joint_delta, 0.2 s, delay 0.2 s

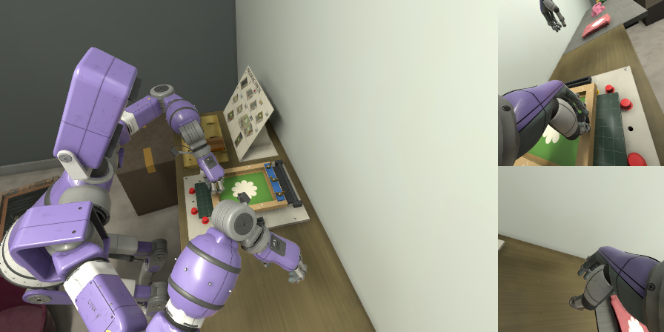R joints 119 64 -58 109 62 -100 59, 551 -327 192, 0 0 -100, 91 -41 0, 46, tips 15 17 125, 21 77 126, 4 77 126, -13 77 122. L joints 122 54 -85 131 79 -58 20, 428 58 70, 0 0 -100, -50 86 0, 15, tips 17 -30 124, 26 -58 125, 5 -62 125, -10 -43 56. Torso joints 289. Base. Camera 412 -584 822, 16 69 -71, 97 -23 0

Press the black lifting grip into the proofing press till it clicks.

R500499499500499500501501t500499500i500499500m500500500r500499500 L500501501498501500497487t501480493i495509496m500510496r500500500 B500500500
